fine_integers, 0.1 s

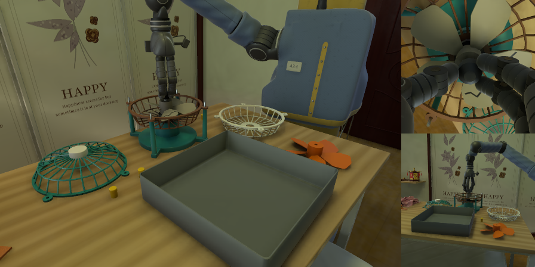R 715 -299 168, 0 0 -100, 61 79 0, 19, tips 0 -22 176, 15 19 177, -15 20 178. Base. Camera 1295 236 384, -75 -51 -43, -56 83 -1
71507,-29898,16835,-10121,-29718,59,1882,0,-2174,17613,1517,1917,17700,-1517,2000,17767,0,0,0

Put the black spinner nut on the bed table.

71627,-29918,16972,-3449,-31202,50,377,0,-770,17060,1517,1068,17422,-1517,948,17412,-1,-4,2
